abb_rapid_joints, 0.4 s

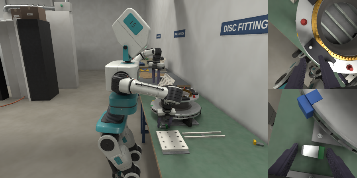R joints 85 20 -116 108 -100 46 -9, 341 28 18, -6 33 -94, 99 15 0, 73. L joints 138 68 -107 134 122 -98 -54, 281 260 314, 0 0 -100, 87 -49 0, 32. Torso joints 341. Base. Camera 215 -1169 665, -8 96 -28, 100 9 -1
T_ROB_R: MoveAbsJ [85.0,19.8,-115.9,107.8,-100.4,45.9,-8.9], vmax, fine, tool0;
T_ROB_R: g_MoveTo 72.8;
T_ROB_L: MoveAbsJ [138.4,68.4,-107.4,134.3,121.8,-98.0,-53.9], vmax, fine, tool0;
T_ROB_L: g_MoveTo 32.4;
Set_torso [340.6];
Set_base [0.0,0.0,0.0];

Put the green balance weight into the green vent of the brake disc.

T_ROB_R: MoveAbsJ [84.9,19.7,-115.9,107.6,-100.5,45.9,-8.7], vmax, fine, tool0;
T_ROB_R: g_MoveTo 42.8;
Set_base [0.0,0.1,0.0];
